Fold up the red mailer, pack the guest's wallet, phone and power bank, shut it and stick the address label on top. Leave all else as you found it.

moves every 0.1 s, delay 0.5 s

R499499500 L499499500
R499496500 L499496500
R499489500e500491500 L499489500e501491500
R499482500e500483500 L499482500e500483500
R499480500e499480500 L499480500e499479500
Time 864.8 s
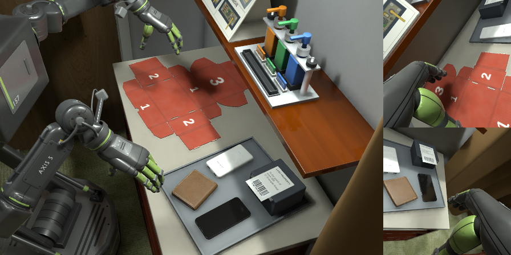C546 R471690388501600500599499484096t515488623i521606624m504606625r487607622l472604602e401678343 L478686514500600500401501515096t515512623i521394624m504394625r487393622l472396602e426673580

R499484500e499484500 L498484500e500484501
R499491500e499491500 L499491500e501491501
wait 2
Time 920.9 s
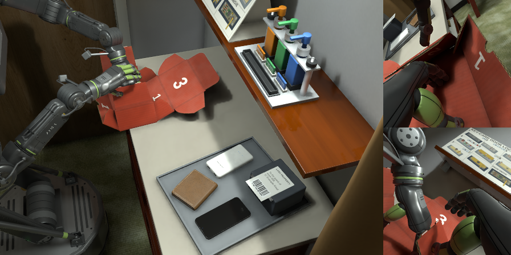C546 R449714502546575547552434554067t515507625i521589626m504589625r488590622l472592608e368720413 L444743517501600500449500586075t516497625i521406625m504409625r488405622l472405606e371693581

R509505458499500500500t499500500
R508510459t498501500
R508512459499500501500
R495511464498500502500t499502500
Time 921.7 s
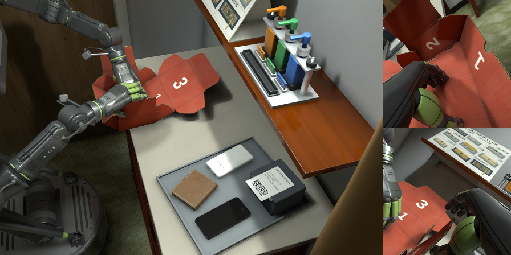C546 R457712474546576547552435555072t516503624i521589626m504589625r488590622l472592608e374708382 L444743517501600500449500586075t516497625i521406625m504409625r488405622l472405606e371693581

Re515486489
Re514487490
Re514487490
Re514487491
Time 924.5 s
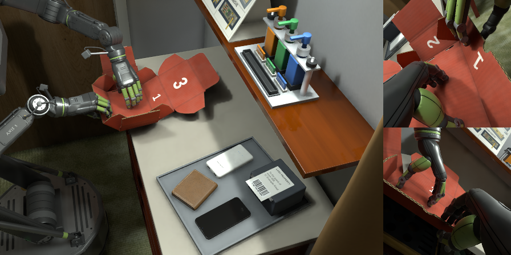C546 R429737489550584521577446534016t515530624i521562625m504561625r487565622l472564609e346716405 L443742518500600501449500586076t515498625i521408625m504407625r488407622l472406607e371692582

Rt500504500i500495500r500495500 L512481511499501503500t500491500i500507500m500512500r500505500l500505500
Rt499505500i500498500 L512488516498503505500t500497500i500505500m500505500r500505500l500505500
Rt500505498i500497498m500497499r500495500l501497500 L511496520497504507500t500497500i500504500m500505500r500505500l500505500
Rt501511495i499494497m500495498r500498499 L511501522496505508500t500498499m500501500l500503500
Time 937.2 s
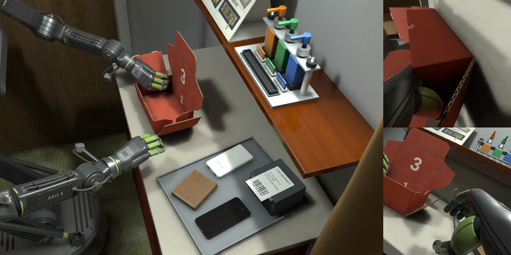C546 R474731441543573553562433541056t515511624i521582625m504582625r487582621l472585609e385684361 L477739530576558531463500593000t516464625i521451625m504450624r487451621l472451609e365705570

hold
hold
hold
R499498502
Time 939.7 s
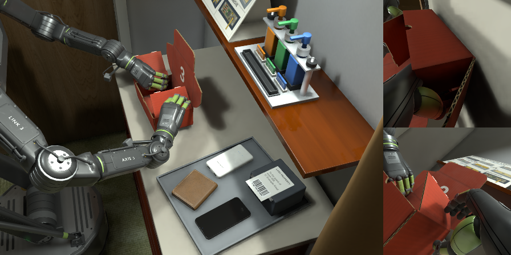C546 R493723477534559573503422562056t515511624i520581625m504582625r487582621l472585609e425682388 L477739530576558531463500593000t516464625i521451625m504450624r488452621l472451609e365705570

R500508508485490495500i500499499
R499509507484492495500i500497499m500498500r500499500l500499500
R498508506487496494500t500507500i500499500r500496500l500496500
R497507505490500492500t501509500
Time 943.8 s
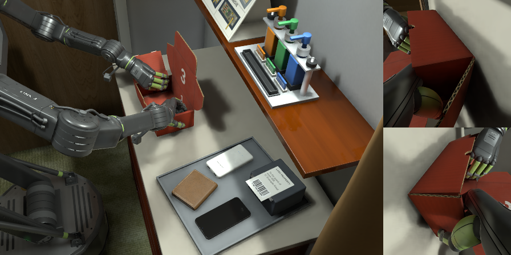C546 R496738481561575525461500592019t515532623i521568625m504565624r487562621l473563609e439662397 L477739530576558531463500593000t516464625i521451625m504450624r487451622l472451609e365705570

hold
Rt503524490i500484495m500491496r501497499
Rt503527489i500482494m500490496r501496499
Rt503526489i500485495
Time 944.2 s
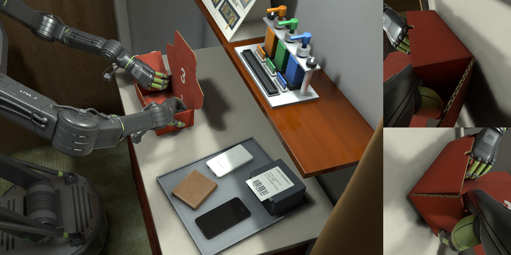C546 R496737481561575525461500592019t515533623i521568625m504565624r487562621l473563609e439661397 L477739530576558531463500593000t516464625i521450625m504450624r487451622l472451609e365705570

R500501501t502518494i499489497m500493497r500498500
R500504501500499500500t501510497i499494499m500495498r500499500
R501506501t500507498i499495499m500496498
R501506502500499499500t500508498
R501506502i500492498
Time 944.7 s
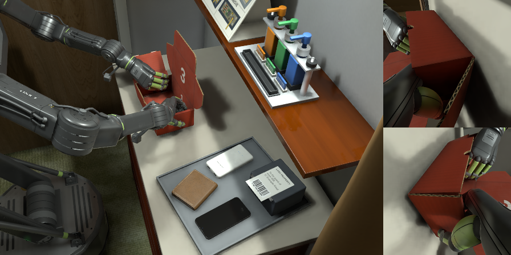C546 R496737481561575525461500592018t515533623i522567625m504564624r488561621l473563609e439661397 L477739530576558531463500593000t516464625i521450625m504450624r487451621l472452609e365705570

R501507502499499500500t501510498r499500500
R501507501t501509498i500494499
Rt501509498i500497500m501498500
hold
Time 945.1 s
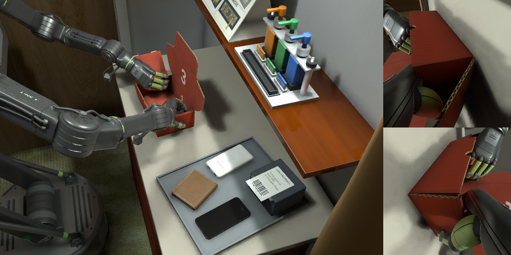C546 R496739482561575526460500592020t515531624i521568625m504564624r488561621l473563609e439663398 L477739530576558531463499593000t516464625i521451625m504450624r487451622l472451609e365705570

Rt501508498i500496499r501500500
Rt501511497i500494498m500497499
Rt502522493i500488497m500494498r501499500
Rt504531487i499483495m500492497r500497499
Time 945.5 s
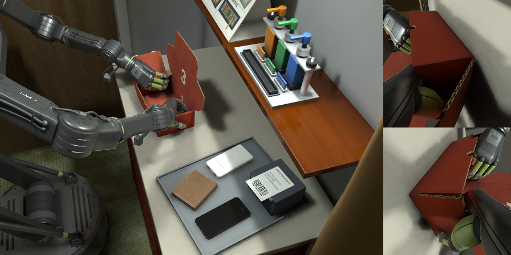C546 R496739482561575527459500591020t514530624i521567625m504563623r487561621l473563609e439664398 L477739530575558531462499593000t516464625i521451625m504450624r487451622l472451609e365705570

R501505500t504531487
R501504499t504531487m500491497
R502504498i500483495
R502503497m501490496
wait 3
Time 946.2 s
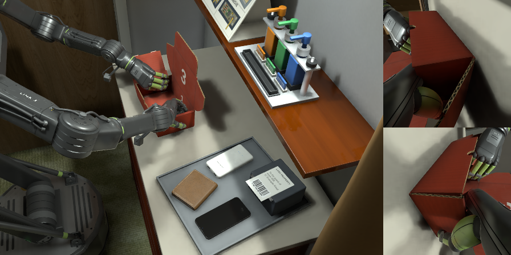C546 R496739482561575527459500591019t514531624i521566625m504563624r488560621l473563609e439664398 L477739530575558531462499593000t516464625i521451625m504450624r487451622l472451609e365705570

R502503498503501502500 Lt505484494i500507497l499500500
R502502498507501503500
R502500498508501503500
R501499498508500504500r501495498 Li499505498
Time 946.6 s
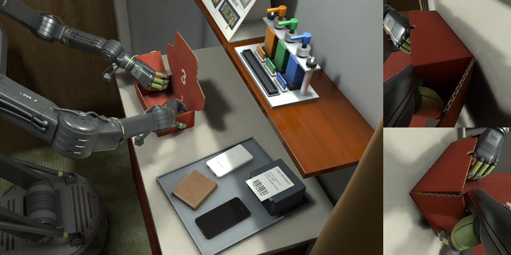C546 R496739482560575527458500591018t515532623i521567625m504564624r487560621l473563609e439664398 L477739530575558531462499593000t516464625i521451625m504450624r487451622l472451609e365705570

R501498499509500504500 Ll502500500
R501497500508501503500
R500497500505501502500t505527489i499485495m500489495
hold
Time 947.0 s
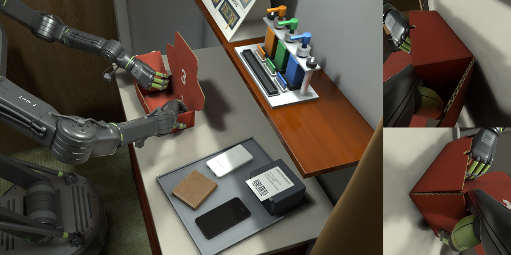C546 R496739482558575532459493591018t514533623i521567625m504564624r487562622l473563609e437668397 L477739530575558531462499593000t516464625i522451625m504450624r487451622l471451609e365705570

Rr500492497l500498499
hold
R499498501500500501500t505520492i499490496m500491496r500494498
R497498503495499505500t502507498i500497499m500497499r501498499l500500501
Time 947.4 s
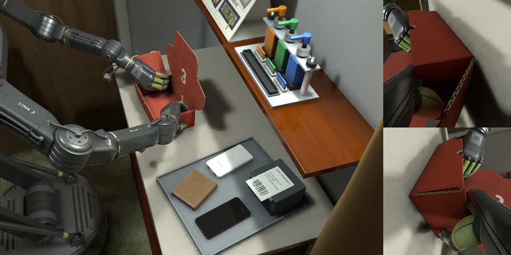C546 R497739481554574540460481589015t513534623i521564625m505564624r488563622l473564610e434674396 L477739530575558531462499593000t516464625i521451625m504450624r488452621l473451610e365705570

R496498504489498508500t500499500i500501500m500501500r501501500l500502501
R494498504486498510500t500497500i500503500m500504500r500504500l500505500
R493500504485498511500i500504500r500505501
R493500504485498511500i500503500m500502500l500503500
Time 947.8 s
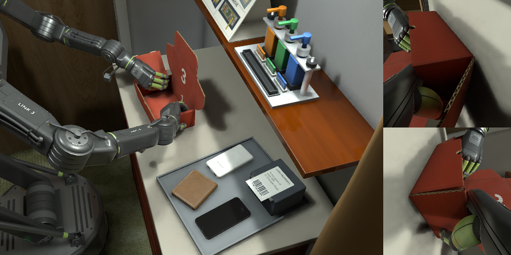C546 R497739481554574540460480589014t513535623i521564625m504564624r487563622l472563609e434674396 L477739530575558531462500593000t516464625i521451625m504450624r488452621l473451609e365705570

R493499503486498510500t504499501i500497501m500497501r500495500l500495500
R495499501491499508500t504499501i500497501m500497501l500495500
R498500499497500505500i500496500m500497501r500494499l500494500
R499500497500500503500i500494500m500496500r500494500l500494500
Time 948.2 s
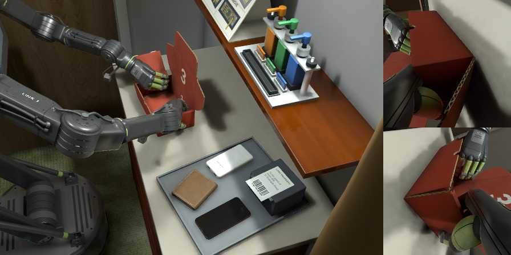C546 R496739482544585529459491591021t512530623i521566625m504566624r488565622l473566609e439666400 L477739530575558531462500593000t516464625i521451625m504450624r488452621l473451609e365705570

R500500497502500503500i500494500m500495500r500495500
R501499497505500504500i500499500m500495500r499500500l500494500
R502499496509500505500t500502500i500496499m500499500r500498499l500499500
R502499495511501505500t501515496i499490497m500497498r500497499
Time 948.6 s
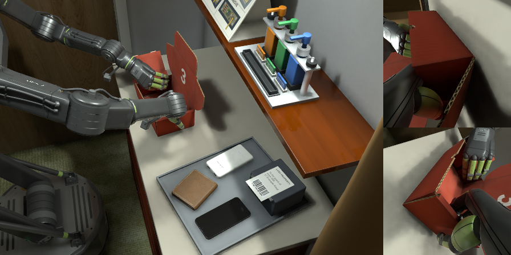C546 R494739482532593515458500591024t514526624i521565626m504565625r488562622l473563609e444658409 L477739530575558531462500593000t516464625i521451625m504450624r488452621l473451610e365705570

R502499494511501505500t503527490i499483494m500493496r501496498
R502499494511501505500t504534485i499480492m500490495r501494498l500498499
R502499495511501504500t504532487r501492497l501495499
R501498496508501503500i499480492m501489496r501492497l501493498
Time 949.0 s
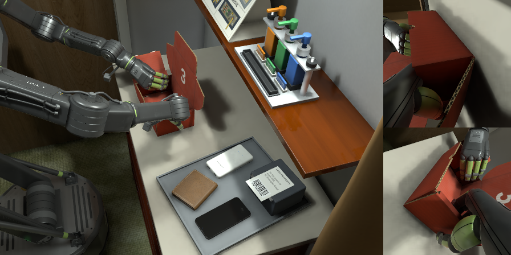C546 R494739482527594521458492590021t515527624i521563626m504562626r487560622l472557610e443660409 L477739530575558531462500593000t516464625i521451625m504450624r488452621l473451609e365705570

hold
Rm501491496l501491498
Ri497483493m500492496
R501498498500502499500
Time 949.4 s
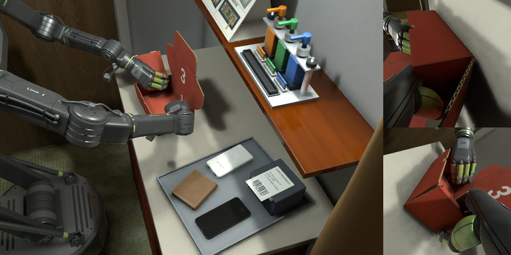C546 R494739481519591536459474588015t514532623i522561626m504562625r488561622l472562610e441667409 L477739530575558531462500593000t516464625i521451625m504450624r488452621l473451609e365705570

R501499499497502495500
R500500500493503490500
R499501500492503488500
R499502501492503487500 Lm500502499r500502499l499500500
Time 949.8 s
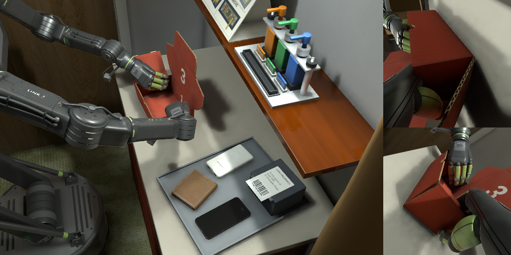C546 R494739480518590539459470586013t515532623i523559625m505560625r488560622l473561610e440670409 L477739530576558531462500593000t516464625i521451625m504450624r487452621l473451609e365705570

R500502501491503486500t504531487l502496498
R500502501491502487500
R500502500495502492500
R501502499r500497499l500501500
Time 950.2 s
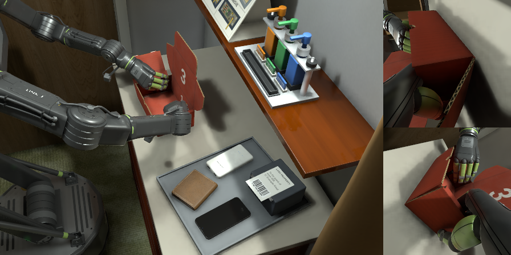C546 R494740481527591532458481589013t515532623i520559625m504560625r488559622l472559610e441667407 L477739530575558531462500593000t516464625i521451625m504450624r487451621l473451610e365705570

hold
hold
R502504499501500495500t502526490i500487495m500496498l500501501
R503505500502500491500t501521492i500489496m500497499r500498499l500501501
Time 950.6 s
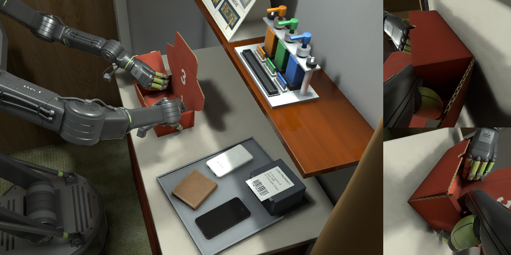C546 R494740481543588520458500591013t516531624i520559625m504558624r488557621l473554608e442660404 L477739530575558531462499593000t516464625i521451625m504450624r487451621l472451610e365705570

R503506500503501490500t500518494i500491497m500499499r500499500
R504507500504501490500t500515495i500492498m500499500
R505508501504500490500t499513496i500494499
R506508501503500491500t500512497 Lm501502499l501501499
R506507501501501494500t500511497
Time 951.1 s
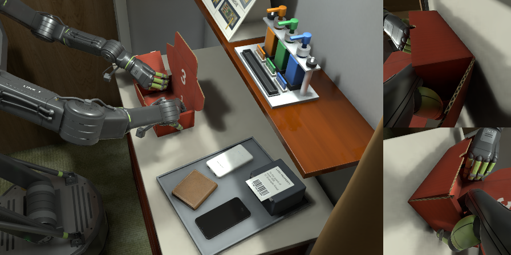C546 R494740481546587521459500591013t516531624i520559625m504558624r488557621l473556608e441660403 L477739530575558531462499593000t516464625i521451625m504450624r487451621l472451610e365705570

Rt500510497
Rt500510498m500499500
Rr500499500
Rt500513497i499492498m500498499
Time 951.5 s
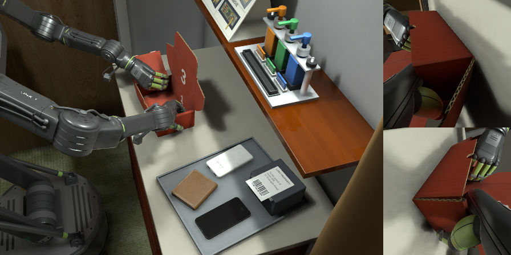C546 R494741481555580525459500591014t516531624i521559625m504559625r488557621l473556609e439665399 L477739530575558531462499593000t516464625i521451625m504450624r487451621l472451610e365705570

Rt501523492i499486495m500495498r500498499
Rt503532486i499481493m500493497r500496498l500499500
Rt503533486i499481492
Rm500493497
R505508501t503532486i499481492
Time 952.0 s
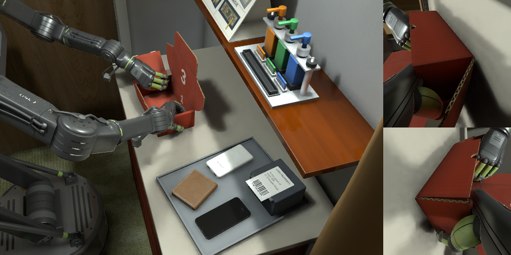C546 R495741481560575527459500591014t516531624i521560625m504559625r488557621l473556609e438666398 L477739530575558531462499593000t516464625i521451625m504450624r487451621l473451609e365705570

R504510501
R504513501 Ll500499500
R504515501
R504515501
hold
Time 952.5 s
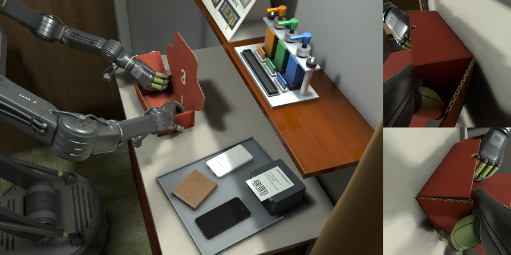C546 R495741481560575527459500591012t516532624i520559625m504558624r487556621l473556609e438666398 L477739530575558531462499593000t516464625i521451625m504450624r487451621l473451609e365705570

hold
R504512500
R504508500
R505504501
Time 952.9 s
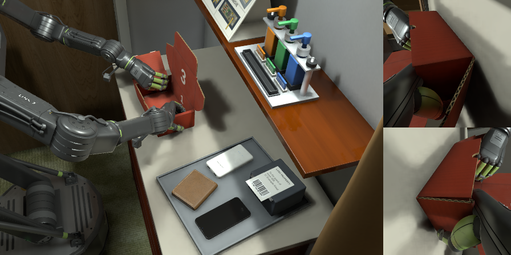C546 R495742481561575527459500591012t516532623i521559625m504558624r487556621l473555609e438667398 L477739530575558531462499592000t516464625i521451625m504450624r487451621l473450609e366705570

R504501501
R504501501
hold
hold
hold
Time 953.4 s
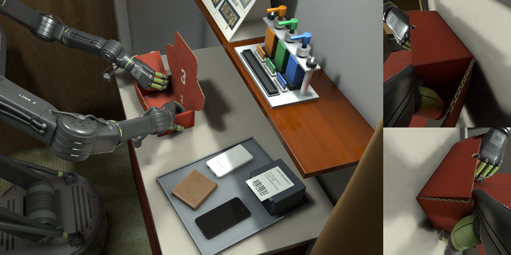C546 R495742481560575527459500591012t516532623i521559625m504558624r487556621l473555609e438666398 L477739530575558531462499592000t516464625i521451625m504450624r487451621l473450609e366705570

R503505502
R503508502
R502512501
R503515501
R503515501
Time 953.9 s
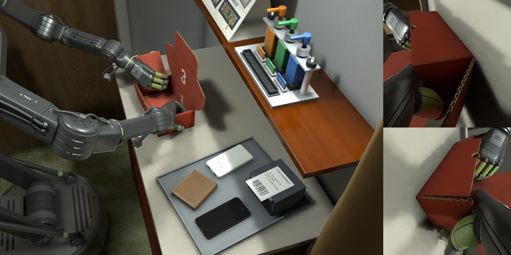C546 R495741481560576526459501591010t516533623i521558625m504558624r487556621l473555609e438666398 L477739530575558531462499593000t516464625i521451625m504450624r487451621l473450609e365705570

hold
hold
R503508500500499499500
R503502499500498500500
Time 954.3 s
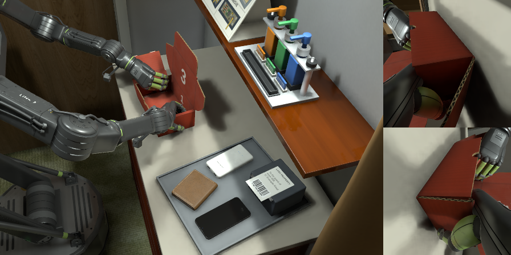C546 R495742481561575526460501591009t516533623i521558624m504557624r487556621l473555609e438667398 L477739530575558531462499592000t516464625i521451625m504450624r487451621l473450609e365705570

R503501499502498501500
R503501498505500501500
R503501498507500501500
R503501498507500502500
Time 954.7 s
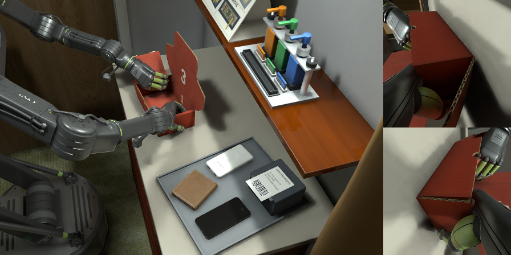C546 R495742481560575526460501592009t516533623i521558624m504557623r487556621l473555609e438667399 L477739530575558532462499592000t516464625i521451625m504450624r487451621l473450609e366705570

R503501497507499502500t502529487i499487495l500499499
R503501497507499501500l500498499
R503501496506498500500i499488495l500497499
Rt503530486
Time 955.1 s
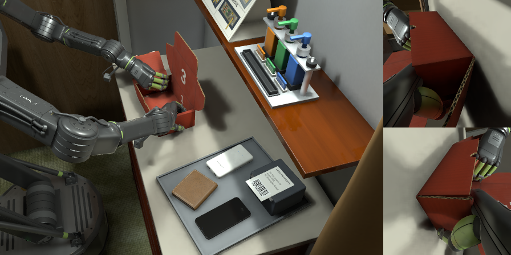C546 R495741481559576528458499591009t516534623i521557624m504557624r487556621l473556609e437668397 L477739530575558531462499593000t516464625i521451625m504450624r487451621l473450609e365705570

hold
hold
R502505498498497494500
R501508499493497490500
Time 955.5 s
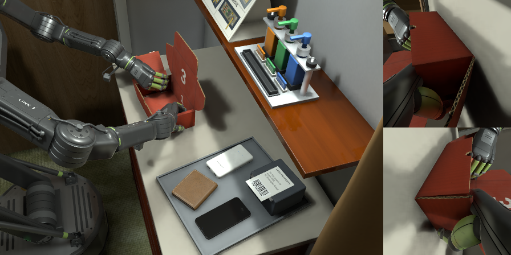C546 R496741481556576532461490591006t516534623i521554624m504556623r487557621l473557609e435671396 L477739530575558531462500592000t516464625i521451625m504450624r487451621l473450609e365705569

R500510499495497491500t503529487
R500512499500498492500i499485493r501497499l500499500
R499514499502498493500
R499515498502498492500
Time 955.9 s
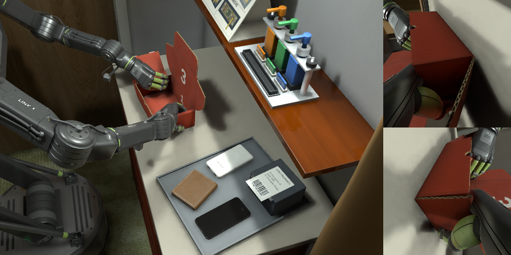C546 R496741481556576533461490591006t516534623i521554624m504556623r487557621l473558609e435672396 L477739530575558531462500592000t516464625i521451625m504450624r487451621l473450609e365705569

R499516498
hold
hold
hold
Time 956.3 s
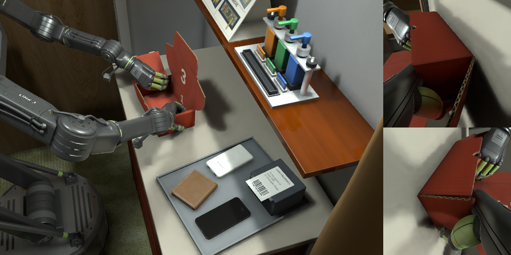C546 R496741481562574526459502591005t517536623i522556625m504557624r487557621l473556609e438667397 L477739530575558531462499592000t516464625i521451625m504450624r487451621l473450609e365705569

R499516498503499493500t501524489i497486494
R499516498504499492500t500518493i498489496m501497499r500498499
R499516498505499492500t500514495i498492497m500498499r500499500
R499516498505499491500t500511497i499493498m500499500
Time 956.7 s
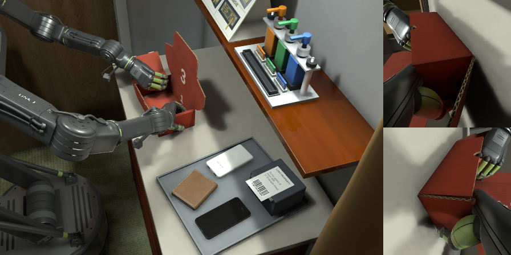C546 R496741481563574526459502591005t517537623i523556625m504557624r488557621l473556609e438667398 L477739530575558531462500592000t516464625i521451625m504450624r487451621l473450609e365705569

Rt499509497i499494498m500499500r500499500
Rt498507498i499495498
R498517498t498506498i500495498m500499500
Rt497505499
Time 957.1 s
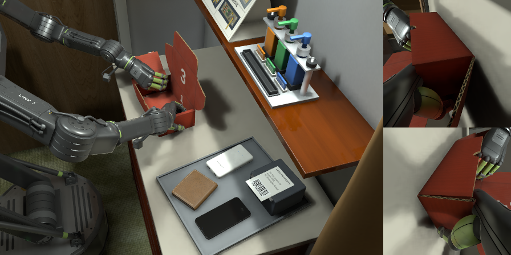C546 R496741481563573527459501591006t517536623i521557625m504557624r488557621l473556609e437667397 L477739530575558531462499592000t516464625i521451625m504450624r487451621l473450609e365705569

R498517498503498494500t497504499i500496499m500500499
R498514499501498499500
R498510500499498504500l499500500
R499506501498499507500t499505499i500494499m500498501l500499500
R500502501497499508500m500498501
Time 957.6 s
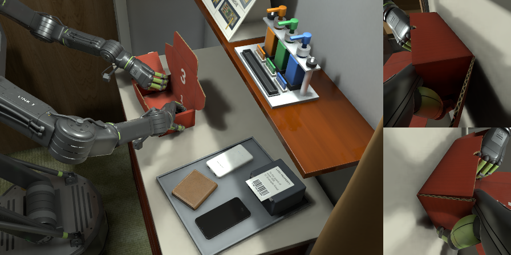C546 R496741481564572527460501591007t519536623i521557625m504558624r488558622l473556609e437668397 L477739530575558532462499592000t516464625i521451625m504450624r487451621l473450609e365705569

R500501501498499505500
Rt501506498
Ri499496498
hold
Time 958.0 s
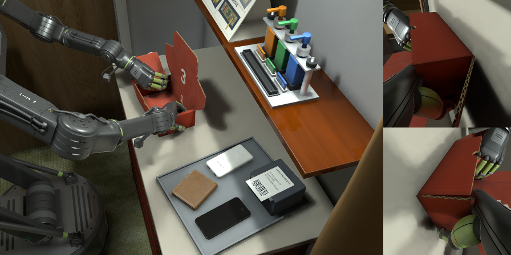C546 R496742481559576526459501591008t516535623i521558625m504559624r488558622l472556609e438666399 L477739530575558532462499592000t516464625i521451625m504450624r487451621l473450609e365705569

Rt501509497i499494498m500498499l500499500
R500502499501501501500t502519493i499489496m500496498r500498499l500498499
R500502498503501501500t504530486i499483493m500492496r500497499
R500501498504500502500i499483492
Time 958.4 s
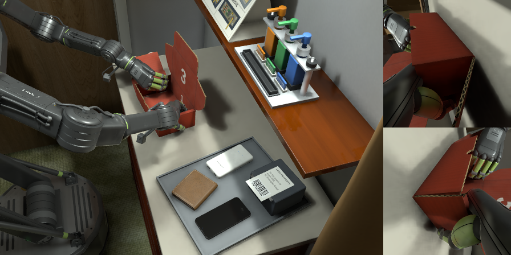C546 R496741481552582524458501591007t516535624i521557626m504557625r488557621l473556610e440664401 L477739530575558531462500593000t516464625i521450625m504450624r487452621l473450609e365705570

R500501498504500502500t505530485i500482492m501492496
R500500498504501502500t505529486r501496499
R500500498504501502500i500483493
hold
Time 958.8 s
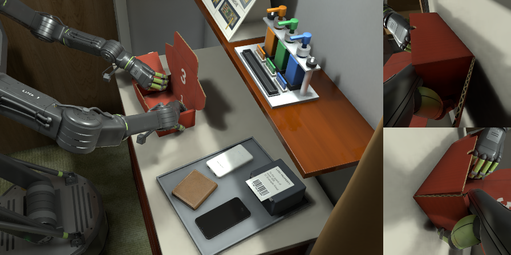C546 R496742481552582525458500591007t516535623i520556625m504557625r488557621l473556610e440664401 L477739530575558531462500593000t516464625i521450625m504450624r487452621l473450609e365705570

hold
hold
hold
R499504500498501494500
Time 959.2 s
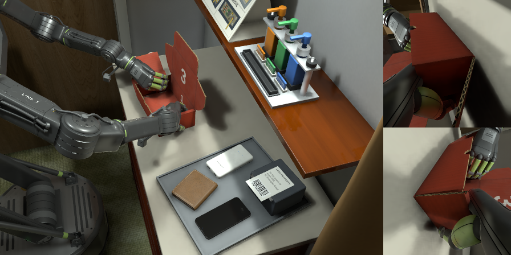C546 R496742481551581529458494590004t516537623i522555625m504556624r487557622l472557610e438667400 L477739530575558531462500593000t516464625i521450625m504450624r487452621l473450609e365705570

R498507500496501487500
R498508500497501488500
R498510500499500491500
R498512500500500490500t505528487i501482492m500491496r500495498l500497499
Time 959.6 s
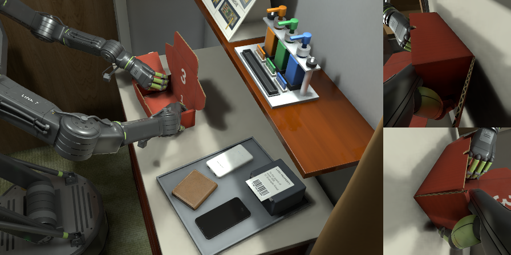C546 R496742481549581530458492590004t515537623i518555625m505556624r488557622l472558610e438668400 L477739530575558531462500593000t516464625i521450625m504450624r487452621l473450609e365705570

R498513499501500489500t503529486m500492497l501498499
R498514499
R499514499
R499514500502499492500
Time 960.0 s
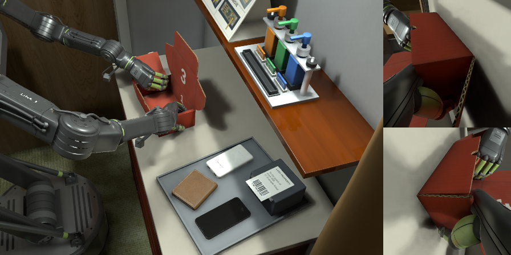C546 R496742481558577526458501591004t516537623i518555625m505556624r488557622l472556609e438666399 L477739530575558531462499593000t516464625i521450625m504450624r487452621l473450609e365705570

R499513500
hold
Rt503526488i503484493m500493496
R499514500504499493500t502520492i503487495m500495498l501500500
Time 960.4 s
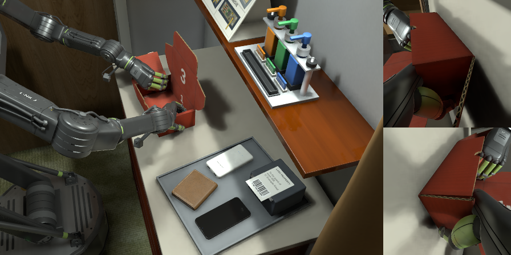C546 R496742481561575525459504591004t515537623i517555625m504556625r488556622l472555609e439665399 L477739530575558531462500592000t516464625i521450625m504450624r487451621l473450609e365705569

R499514499505499494500t502516494i502489496m500496498r500497499
R499515499505500495500t501514495i500491496m500497498
R499515499504500495500t501512496i500492497r500498499
R499515499504499495500t501510497i500493498m500498499
Rt500509497l499500500
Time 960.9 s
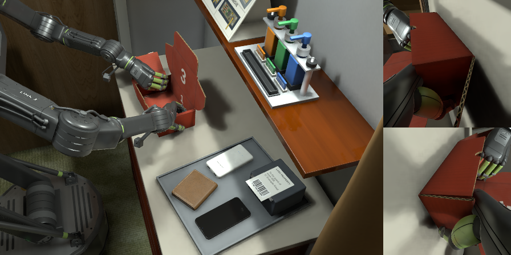C546 R496742481561575524458504591004t515537623i518556625m504556625r488556622l472555609e439665399 L477739530575558531462500592000t516464625i521450625m504450624r487451621l473450609e365705569

Ri500494498
Rt500509498
Rt500508498i500495498
R499511499501498497500t501518494i499490496m500496498r501497499l500499500 L499504502t505475489i499511495m500505497r501504498
